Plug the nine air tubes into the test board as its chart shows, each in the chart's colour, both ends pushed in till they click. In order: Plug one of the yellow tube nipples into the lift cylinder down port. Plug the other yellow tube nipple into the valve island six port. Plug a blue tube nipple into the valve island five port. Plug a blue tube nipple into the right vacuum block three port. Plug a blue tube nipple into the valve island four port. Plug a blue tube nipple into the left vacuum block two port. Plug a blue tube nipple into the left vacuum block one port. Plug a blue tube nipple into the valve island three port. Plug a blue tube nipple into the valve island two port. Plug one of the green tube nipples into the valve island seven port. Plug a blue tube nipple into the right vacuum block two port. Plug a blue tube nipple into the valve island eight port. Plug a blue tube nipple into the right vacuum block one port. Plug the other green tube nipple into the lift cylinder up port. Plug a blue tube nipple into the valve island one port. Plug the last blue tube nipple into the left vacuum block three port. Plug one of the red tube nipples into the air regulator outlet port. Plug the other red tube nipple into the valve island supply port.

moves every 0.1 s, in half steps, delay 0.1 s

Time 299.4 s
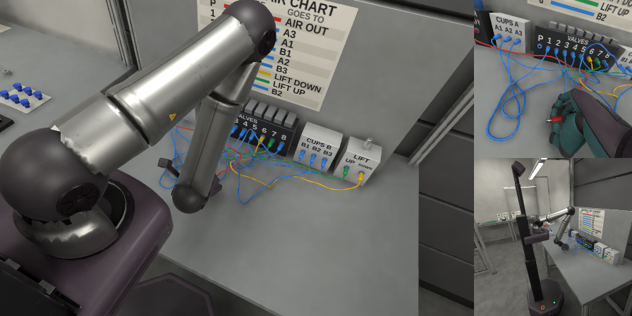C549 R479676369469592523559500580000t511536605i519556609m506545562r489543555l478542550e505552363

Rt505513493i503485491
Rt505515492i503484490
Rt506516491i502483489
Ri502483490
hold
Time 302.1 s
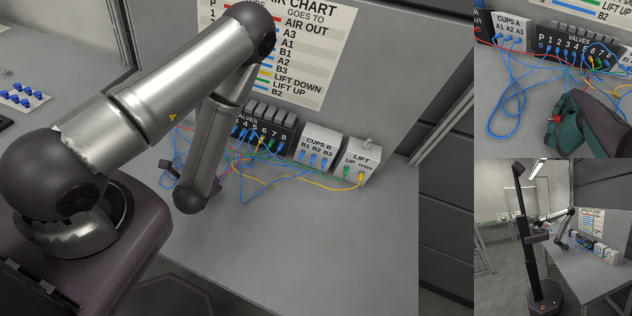C549 R479677369468592523559500581009t517529605i518562607m506544566r490541559l479540553e505553363

Rt500497501i499505501m500500502r500501501l500500501
Rm500500504r500500504l500499503
Rm500500505r500499504l500499504
Rm500500504r500499504
Rl500500502
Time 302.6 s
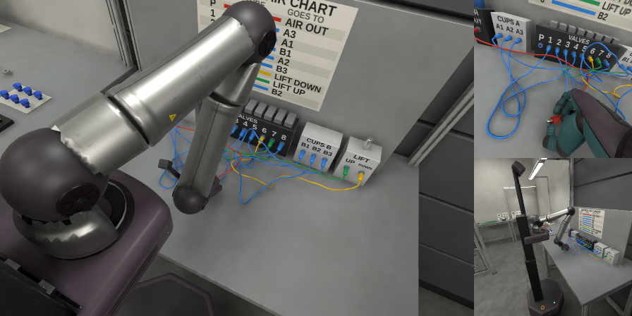C549 R479677368468592523559500581012t518528606i517566607m506543572r490540564l478539557e506553363

Rm500500502
R501500498500490500500
R503498499500478500500r500500501l501500501
R504498500500464500500
R506498500500456500500
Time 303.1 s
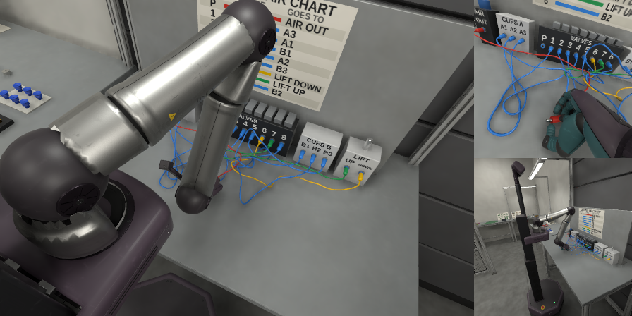C549 R479677369466592519549500587013t518527606i517567608m506543573r490540565l479539559e505551363

R507498498500452500500m500500501r500500501l500500501
R508498496500450500500m500500501
R508498496500450500500
R507500498500450500500
R507500498500454500500
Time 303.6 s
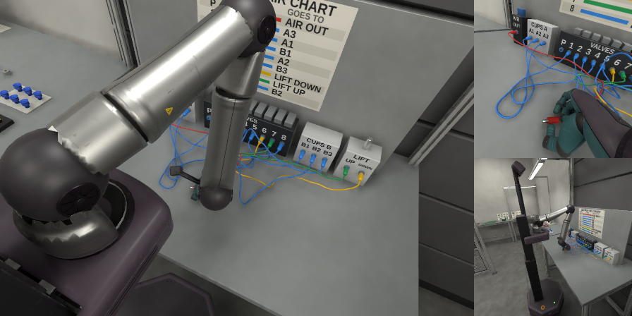C549 R480677368462592508521500598013t518527606i517567608m506543574r490540566l479539559e504548362

R505502498500460500500
R505500498500470500500
R503502497500478500500
hold
hold
